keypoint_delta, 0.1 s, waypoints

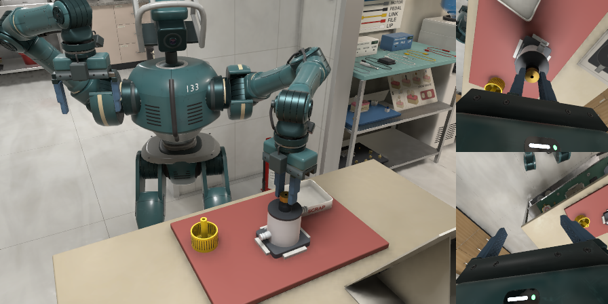R -323 338 827, 0 100 0, 100 0 9, 110. L 123 492 684, 0 100 -1, 65 0 -76, 27. Base. Camera 642, 0 49 87, 100 1 0

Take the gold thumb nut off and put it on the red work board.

R500500500 L501488500482501522517500481 B500500500
